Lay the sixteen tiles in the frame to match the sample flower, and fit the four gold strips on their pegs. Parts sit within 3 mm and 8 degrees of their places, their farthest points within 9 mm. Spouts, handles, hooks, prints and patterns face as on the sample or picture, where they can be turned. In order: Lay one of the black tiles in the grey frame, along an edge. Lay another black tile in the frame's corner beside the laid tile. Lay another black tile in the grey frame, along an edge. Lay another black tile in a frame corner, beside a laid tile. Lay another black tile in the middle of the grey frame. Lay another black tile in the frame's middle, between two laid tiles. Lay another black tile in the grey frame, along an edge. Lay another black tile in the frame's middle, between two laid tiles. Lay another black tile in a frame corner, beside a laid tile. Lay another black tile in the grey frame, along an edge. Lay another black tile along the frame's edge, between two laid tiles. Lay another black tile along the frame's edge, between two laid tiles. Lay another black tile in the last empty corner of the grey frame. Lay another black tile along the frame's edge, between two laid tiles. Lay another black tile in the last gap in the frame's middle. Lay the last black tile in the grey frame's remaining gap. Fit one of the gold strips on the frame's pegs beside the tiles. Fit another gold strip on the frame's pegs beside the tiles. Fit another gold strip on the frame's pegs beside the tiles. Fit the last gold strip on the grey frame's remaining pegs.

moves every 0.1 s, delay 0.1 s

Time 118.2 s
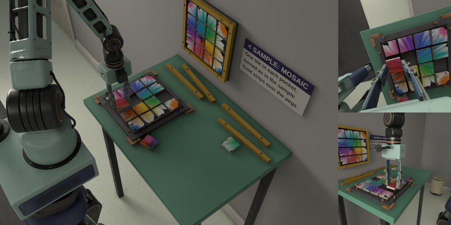C548 R456740481500600500581500559046e420592459

R500500500
hold
hold
hold
R500503500
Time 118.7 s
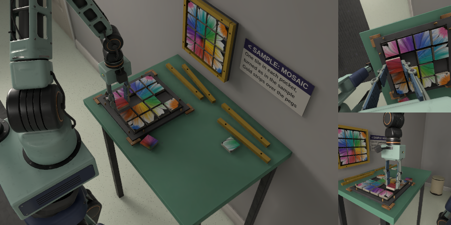C548 R456740481500600500581500559046e421592459

R500507500500499501500
R500508500
R500508500
R500506499
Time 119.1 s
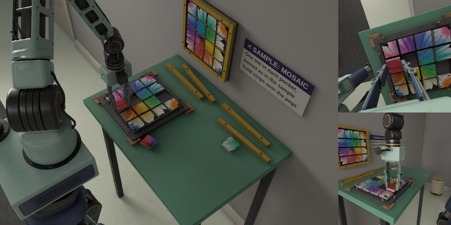C548 R456743481499600500580501560046e423595461

R500503500
R500501500
hold
hold
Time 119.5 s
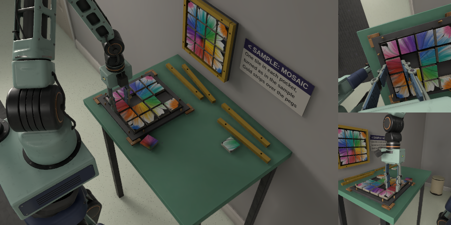C548 R456744481499600500580501560046e424595461

hold
R500500500500500500510
R500500500500500500508
hold
hold
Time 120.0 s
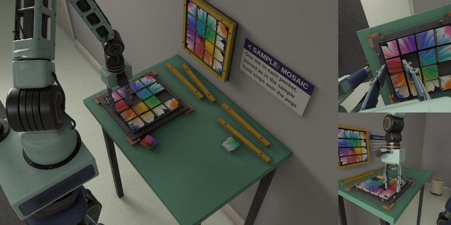C548 R456744481499600500580501560054e424595461

R500498500
R500494500
R502490497
R505488492500499500500
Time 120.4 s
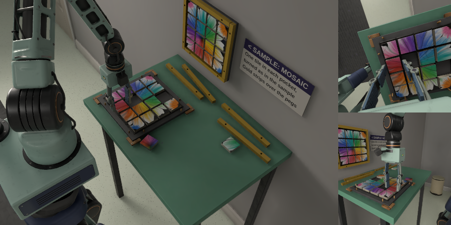C548 R457741480499600500580501560054e423593460

R512488483500497500500
R519490474500494500500
R526493464500492500500
R531496457500491499500
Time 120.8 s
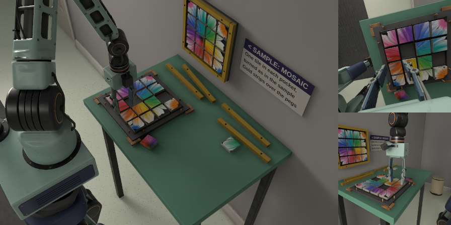C548 R464738469500600501575500566054e432587454

R534499452499490499500
R534501451499490500500
R531503455500490500500
R526505463500492500500
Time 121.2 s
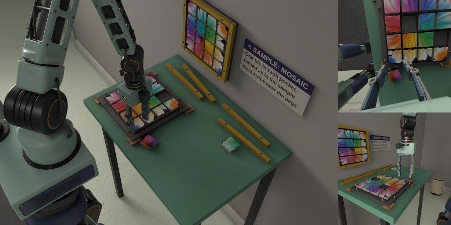C548 R478738449500600501564500577054e453584443

R519508474499495500500
R511511485499497499500
R505510492500498499500
R502505496
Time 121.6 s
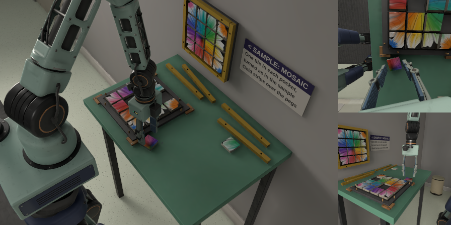C548 R484742441501600500560500580054e466586437

hold
hold
hold
hold
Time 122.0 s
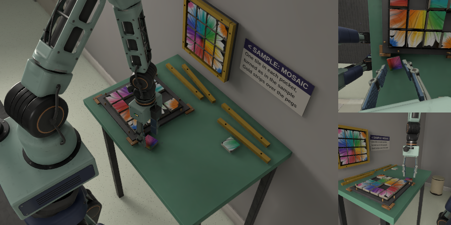C548 R484742440501600500560499580054e466586437

R500507500
R500513501
R501512501
R500508500
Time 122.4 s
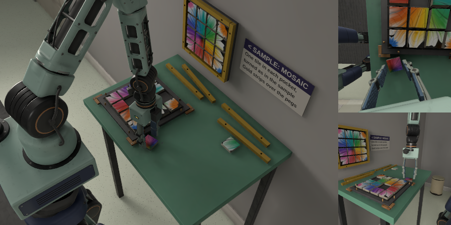C548 R484746441501600500560499580054e471589436

hold
hold
hold
R500500500500500501460
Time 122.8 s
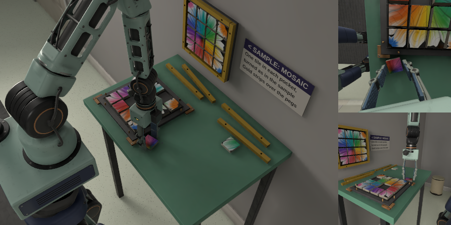C548 R484747441501600500560499580054e473590436

R500500500500500501460
R500500500500500500460
R500500500500500500460
R500500500500500500490
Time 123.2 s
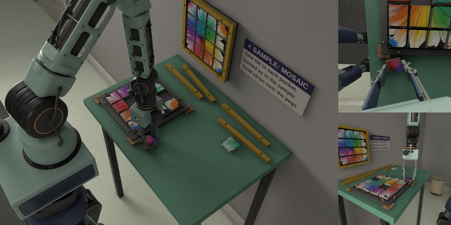C548 R484747441500600500560500580046e473590436

R500500500500500500490
R500499500500500500490
R500495500
R500490501500499500500
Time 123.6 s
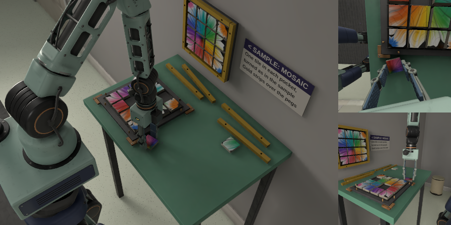C548 R484746441500600500560500580046e472589436

R498485506500495500500
R495482513500489500500
R490483526500481499500
R486488537499472499500e457497523
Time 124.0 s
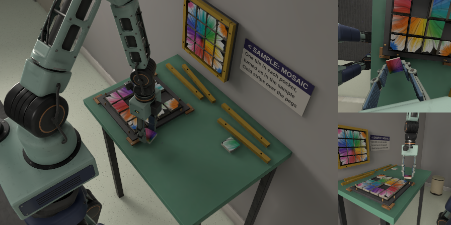C548 R481738449500600501540499592046e459584441

R483492549499463500500e459502525
R480496556500457500500e466506521
R479498558501455500500
R478500558501456500500
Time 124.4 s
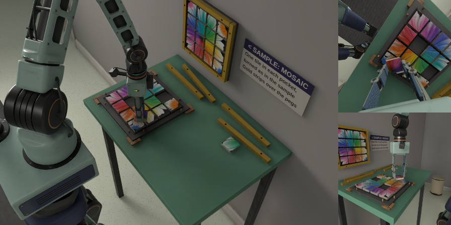C548 R473737473500600500477500597046e443587451

R482502549501463500500
R486504539501471500500
R491505525501481500500
R495505513501490500500
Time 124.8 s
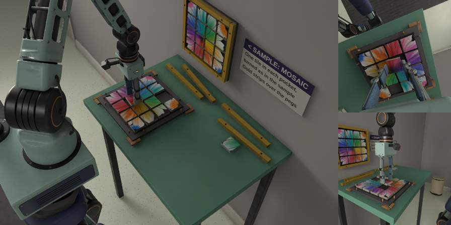C548 R468738487501600500444501583046e439591457

R498504505501496501500
hold
R500500500
hold
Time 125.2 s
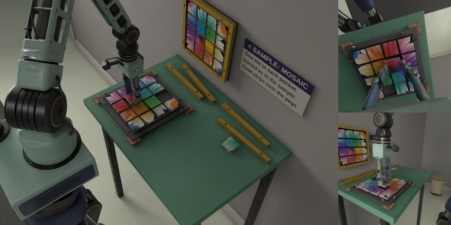C548 R467740489500600500440500580046e440592457

hold
hold
R500503500
R500506500499500500500
R500507500
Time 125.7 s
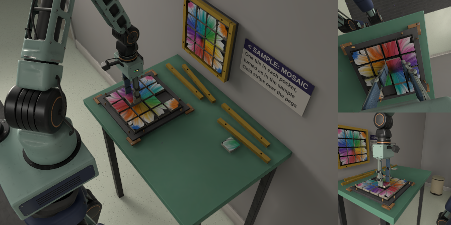C548 R467741489500600500441500580046e440593458

R500506500
R500504500
R500502500
R500501500
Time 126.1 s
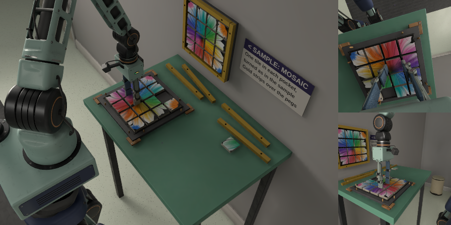C548 R467743489500600500441500580046e441595459

hold
hold
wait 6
R500500500500500500510
R500500500500500500508
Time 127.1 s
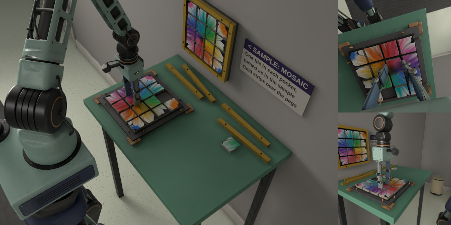C548 R467743489500600500441500580049e441595459

hold
hold
hold
R500498500
R500494500
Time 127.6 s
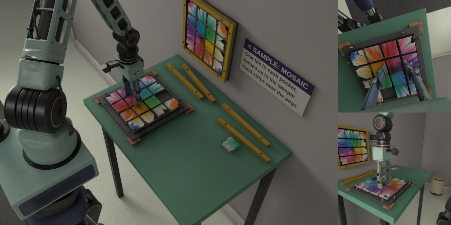C548 R467743489500600500441500580054e441595459

R503490498
R509487495
R519488489
R530491483
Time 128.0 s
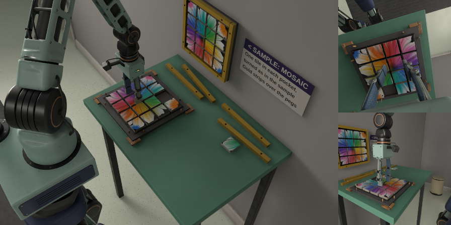C548 R470738487500600500441500580054e442591456

R541493478
R548496474
R552498471
R552500470
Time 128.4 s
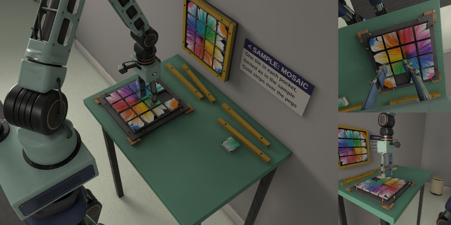C548 R491736475500600500441500580054e455590449

R553500470500499499500
R553500471
R553500471e530508486
R553500470e529510486
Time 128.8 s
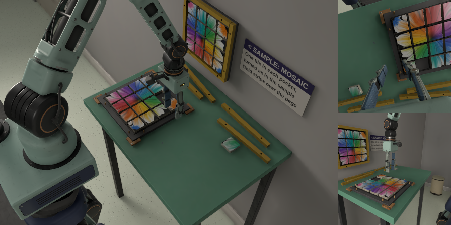C548 R511736463500600500440500580054e470592442

R553500470e529511484
R553500470e529512483
R553501470e529515483
R553502471500499500500e529517483
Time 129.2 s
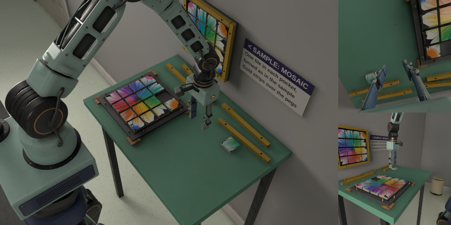C548 R534736450500600500440500580054e483598435

R548504473e526518484
R538506478e521517487
R525510486e516516492
R516514492e512514496
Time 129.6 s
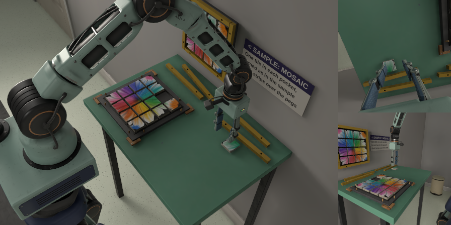C548 R553738439499600500439500579054e493606429

R508512497e506509499
R503505499e502503499
Re499500501
R499500500
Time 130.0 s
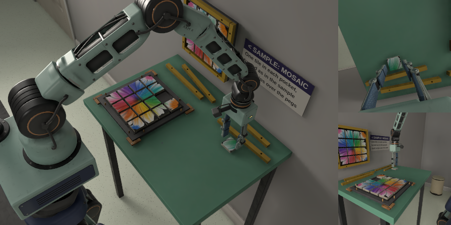C548 R556742437500600499439500579054e495609428

hold
hold
R500501500
R500507500
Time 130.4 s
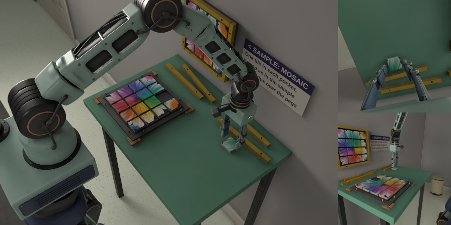C548 R555742437500600499439500579054e495609429

R500512500501500499500
R500512500
R500508500500500500500
R500504501
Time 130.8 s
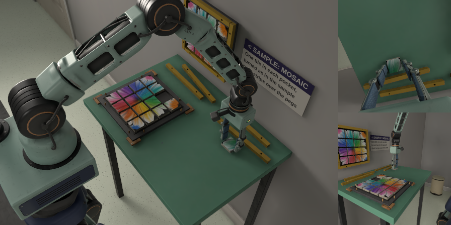C548 R556747437500600500439500579054e497612428

hold
hold
R500500500500500500460
R500500500500500500460
R500500500500500500460
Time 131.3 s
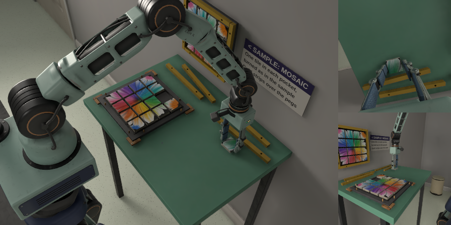C548 R555747438500600500439500579048e497612429

R500500500500500500490
R500500500500500500490
R500500500500500500490
R500499500
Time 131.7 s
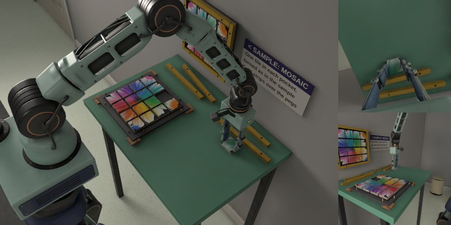C548 R555747438500600500439500579046e497612429

R500495500
R500489501500499500500
R497484503500495500500
R493482506500490500500
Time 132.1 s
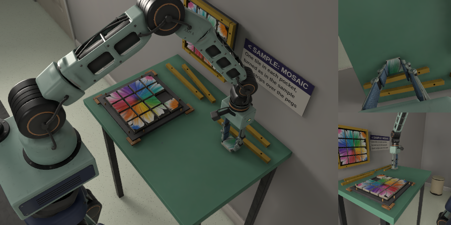C548 R555744438501600500438500578046e495609428

R488483512500482500500
R483487516500473500500
R478492521500466500500
R474495524500460500500
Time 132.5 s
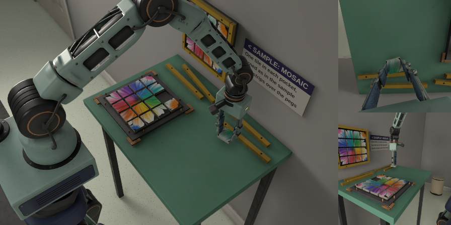C548 R549738444501600500416501554046e491602428

R472497526499458500500
R472499526499458501500
R473500527500459501500
R472500526501458501500
